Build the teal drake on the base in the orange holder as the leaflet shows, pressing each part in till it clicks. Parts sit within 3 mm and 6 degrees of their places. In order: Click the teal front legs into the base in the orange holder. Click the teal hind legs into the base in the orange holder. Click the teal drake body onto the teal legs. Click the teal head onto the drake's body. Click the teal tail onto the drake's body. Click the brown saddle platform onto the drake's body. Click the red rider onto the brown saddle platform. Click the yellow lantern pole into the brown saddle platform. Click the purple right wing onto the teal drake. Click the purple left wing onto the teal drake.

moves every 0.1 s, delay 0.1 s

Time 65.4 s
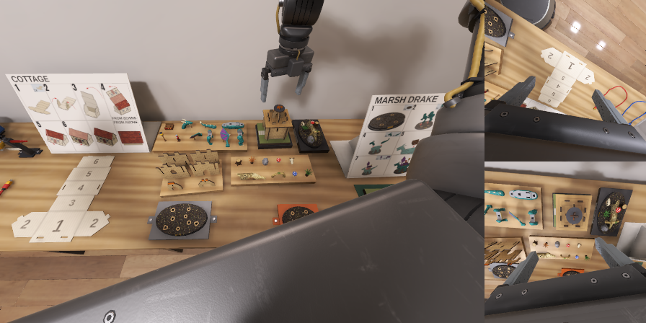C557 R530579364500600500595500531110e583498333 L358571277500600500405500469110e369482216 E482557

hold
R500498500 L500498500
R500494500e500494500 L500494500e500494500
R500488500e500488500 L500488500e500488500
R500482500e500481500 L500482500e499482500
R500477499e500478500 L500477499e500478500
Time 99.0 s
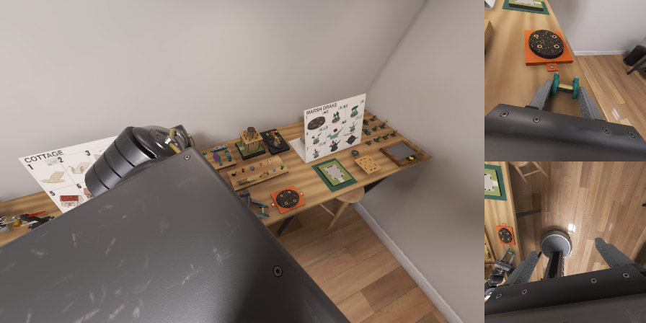C553 R633580251500600500564500423110e625499190 L524687319586551497497500400050e438608356 E550553

L500500500500500500490
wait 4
L500497500
L500493500
L500485501500500501500
L502478501499500503500
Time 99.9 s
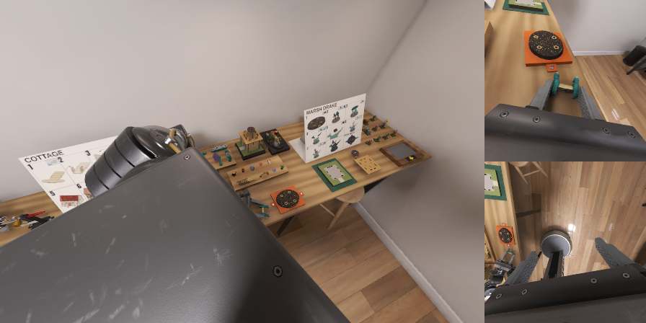C553 R633580251500600500564500423110e625499190 L524685319586551497497500400050e437606357 E550553

L506472503497500507500
L510470503495500512500
L514473505493499519500
L516479505492499524500e532459530
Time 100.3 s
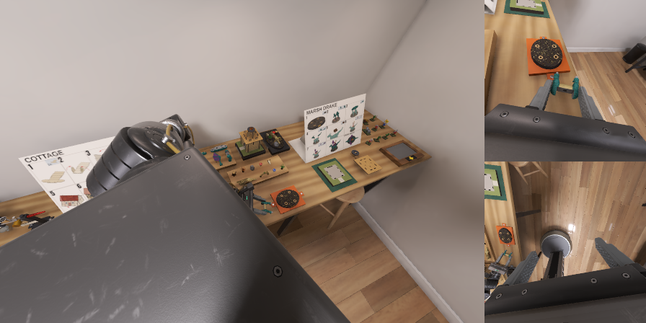C553 R633580251500600500564500423110e625499190 L527674320579561495497495400050e438595364 E550553

L517487507492498527500
L516494508492498529500
L517499510493497531500
L517500512494496533500
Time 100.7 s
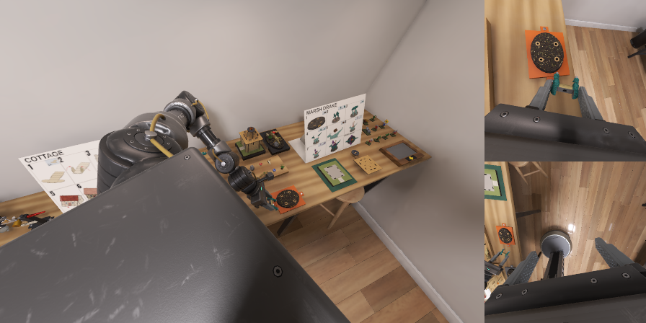C553 R633580251500600500564500423110e625499190 L533669321558581489502485401050e453583373 E550553

L518501513495494536500
L517501512496493537500
L517500512497493537500e590476476
L517499511498494537500
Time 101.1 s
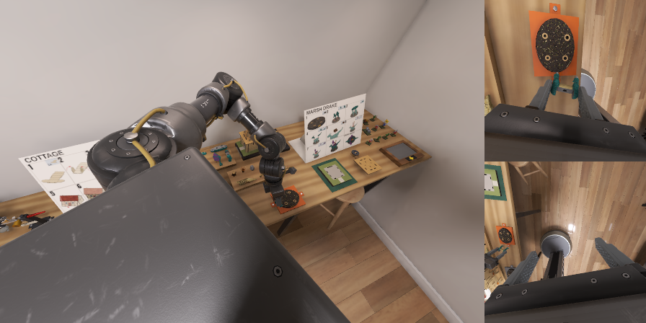C553 R633580251500600500564500423110e624499190 L539670326517597484517481403050e488570373 E550553

L517500510500494535500
L517501508501495533500
L515504507501495527500
L513507505501496520500
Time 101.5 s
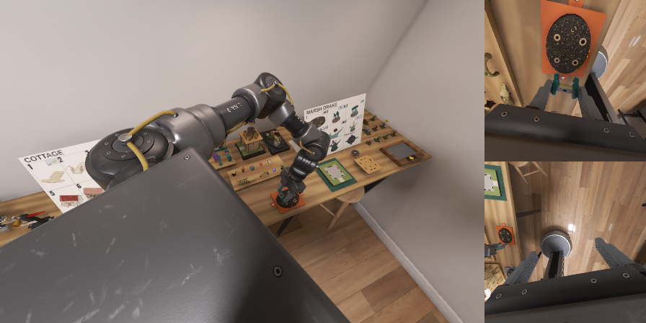C553 R633580251500600500564500423110e624499190 L547670331467593483532494406050e525568352 E550553

L509508503501498513500
L505508501501500507500
L502505500500500503500
L500504500
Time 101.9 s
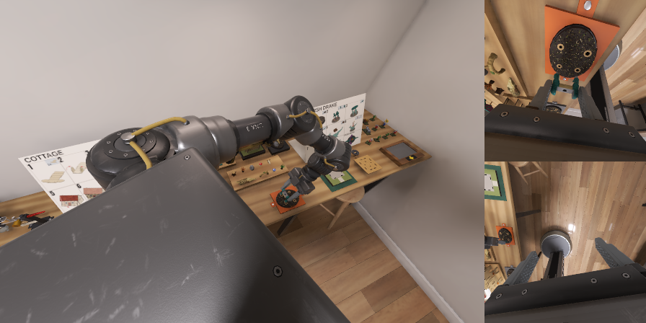C553 R633580251500600500564500423110e624499190 L550673333453586483535501406050e535573340 E550553

L500502501
hold
L500501500
hold
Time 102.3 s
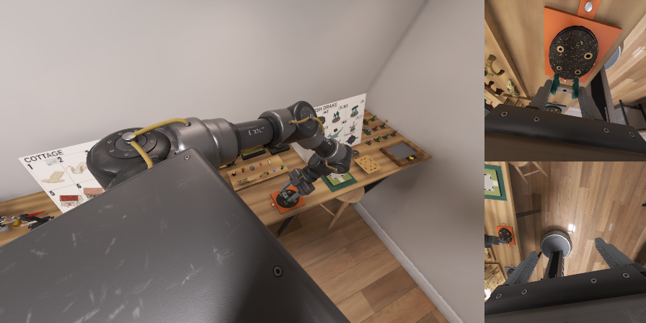C553 R633580251500600500564500423110e624499190 L550673333452586482535500406050e536574339 E550553

hold
L500500500
L502502499
L503504499
L502505499501500500500
